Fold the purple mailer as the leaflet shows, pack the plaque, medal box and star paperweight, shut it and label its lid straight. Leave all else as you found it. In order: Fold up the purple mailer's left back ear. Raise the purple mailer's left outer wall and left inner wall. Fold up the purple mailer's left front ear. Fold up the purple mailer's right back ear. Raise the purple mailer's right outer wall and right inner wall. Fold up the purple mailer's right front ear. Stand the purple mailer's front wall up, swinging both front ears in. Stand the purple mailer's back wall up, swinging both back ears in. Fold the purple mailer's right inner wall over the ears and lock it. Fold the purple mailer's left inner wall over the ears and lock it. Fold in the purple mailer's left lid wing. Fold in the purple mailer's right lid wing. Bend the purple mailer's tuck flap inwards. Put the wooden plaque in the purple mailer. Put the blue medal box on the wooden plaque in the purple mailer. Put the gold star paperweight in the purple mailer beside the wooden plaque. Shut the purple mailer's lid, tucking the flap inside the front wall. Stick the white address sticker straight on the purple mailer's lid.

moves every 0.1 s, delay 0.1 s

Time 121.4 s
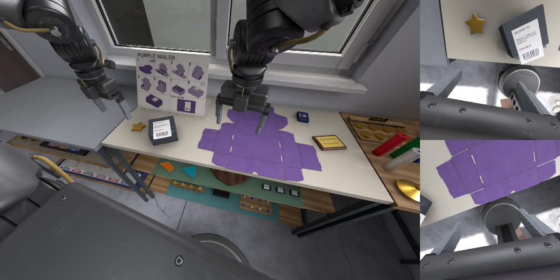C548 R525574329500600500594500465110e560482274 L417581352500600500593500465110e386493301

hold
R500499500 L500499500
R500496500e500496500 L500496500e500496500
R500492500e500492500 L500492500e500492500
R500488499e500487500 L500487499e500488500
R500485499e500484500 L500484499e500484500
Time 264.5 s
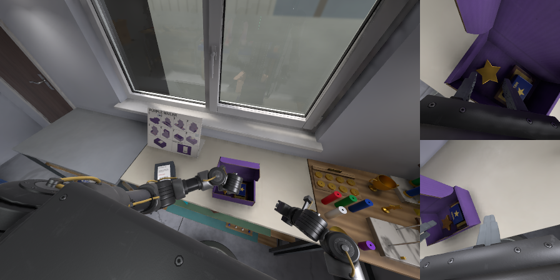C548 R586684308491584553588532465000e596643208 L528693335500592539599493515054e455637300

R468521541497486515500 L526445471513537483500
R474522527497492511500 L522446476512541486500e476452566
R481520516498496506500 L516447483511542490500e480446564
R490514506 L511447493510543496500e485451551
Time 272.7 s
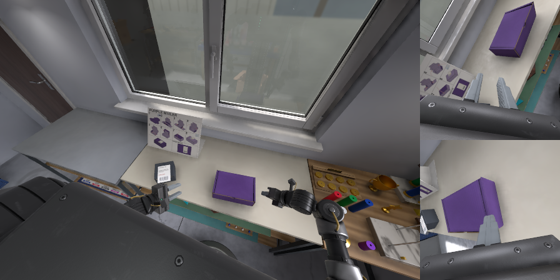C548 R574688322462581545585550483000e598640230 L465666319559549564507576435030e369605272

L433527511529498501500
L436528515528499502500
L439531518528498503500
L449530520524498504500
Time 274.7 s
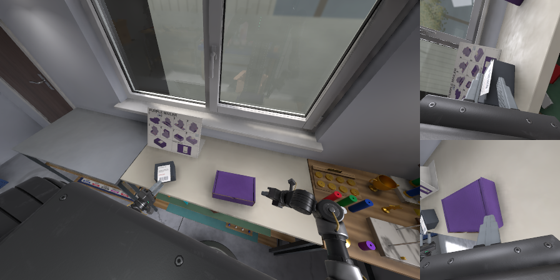C548 R574688322462581545585550483000e598640229 L433697340553506584502600491030e392631260

L506500510
L504500504
hold
hold
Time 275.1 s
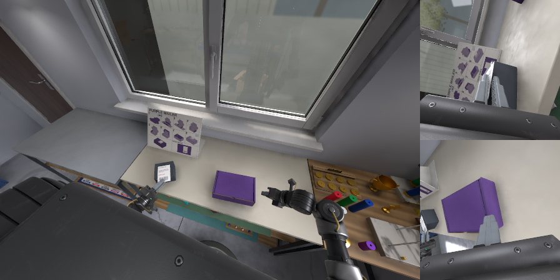C548 R574688322462581545585550483000e598640229 L435697343553506584502600491002e394632263

hold
hold
L500502500
hold
hold
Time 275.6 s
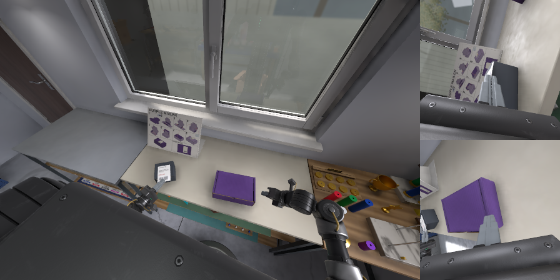C548 R574688322462581545585550483000e598640229 L435697344554506584502600492000e394632263

R496498503499501495500 L499497499
R493496505498501490500 L499490498
R489494507497501484500 L497479496e476482503
R489493507496501481500 L496472493e470477503
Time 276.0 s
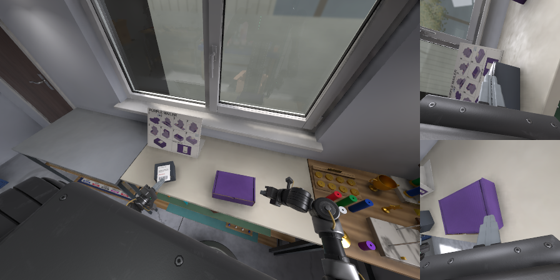C548 R572687323472585544590539481000e595641231 L435693343553506584502600491000e389628263

R487492509497500477500 L493468490e468474502
R488492512498498475500 L493468488
R488493512499496475500 L495474489
R491492513501494476500 L501479491501501499500
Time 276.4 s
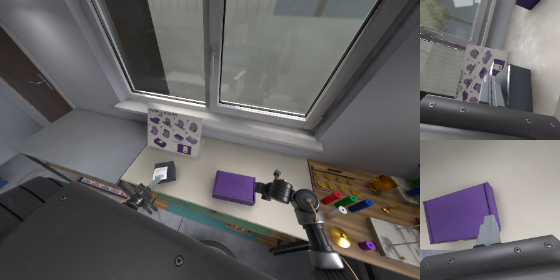C548 R568684327496591541597513482000e592641236 L432682339553507584502600491000e380621264

R494493512503492478500 L511483491501502498500
R497494512504489480500 L523484491501504498500
R500495512506486484500 L540488491500506497500
R502495513507483486500 L554491491500508496500
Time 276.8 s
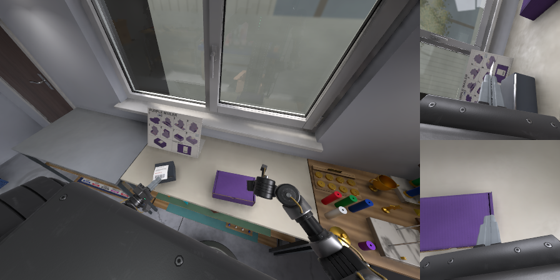C548 R566682332517587546599484493000e600634246 L438676336556505583503600492000e376616263

R505495514507479490500 L564495492500509496500
R507494514506477493500e539461522 L567498492500510497500
R509494513504475497500e538464513 L567499493500509498500
R509492513502474501500e533469506 L566499492500509499500
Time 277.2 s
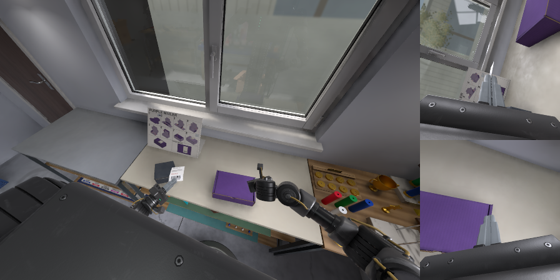C548 R568679337514580558594471517000e615621256 L462674333565502576507599491000e381621266

R509492511498475504500e526476502 L566499492499508500500
R508490510494476506500e520476506 L565500492499508500500
R506491508489479507500 L565500491499508501500
R504492506485481507500 L565501490499509501500
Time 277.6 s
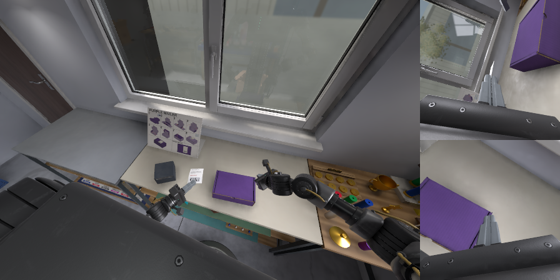C548 R571676342488583554583479551000e626608261 L491674330574502567507599490000e394630272

R500495503484486506500 L564502490499509502500e533517515
R497498502485489504500 L564504489499508502500e537518514
R492503501487492502500 L564506489500507503500
R491506501490495501500 L564509489500507503500
